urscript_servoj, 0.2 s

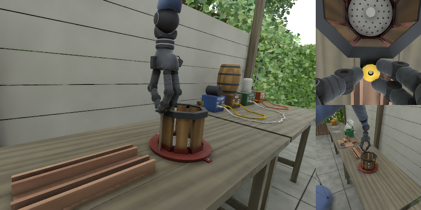R joints -14 126 -2 121 -56 20 -14, 553 -581 186, 0 0 -100, -81 58 0, 15, tips 0 -19 176, 15 21 178, -15 16 178. Torso joints 642. Base. Camera 409 -43 297, 27 -94 -20, -96 -29 6
servoj([-0.2470, 2.1926, -0.0420, 2.1084, -0.9757, 0.3448, -0.2374])
rq_move(231)
set_thumb([0.000, -0.019, 0.176])
set_index([0.015, 0.021, 0.178])
set_middle([-0.015, 0.016, 0.178])
set_torso([0.642])
set_base([0.000, 0.000, 0.0000])

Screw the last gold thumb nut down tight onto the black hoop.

servoj([-0.2424, 2.1760, -0.0302, 2.1054, -1.0005, 0.3435, -0.0449])
rq_move(255)
set_thumb([0.000, 0.008, 0.163])
set_index([0.015, 0.000, 0.169])
set_middle([-0.015, -0.004, 0.169])
set_base([0.000, 0.000, -0.0003])
